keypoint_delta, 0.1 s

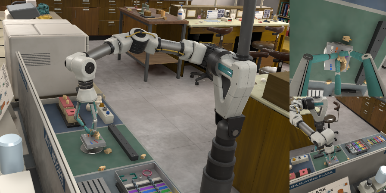R -179 714 1263, 10 99 -4, 99 -10 10, 5, tips 0 -4 197, 9 4 198, -11 6 198. Base. Camera 784, 3 39 92, 100 -8 0

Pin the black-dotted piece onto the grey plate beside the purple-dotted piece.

R501504501485502499515499502t501512495i470492487m531488486 B500500500
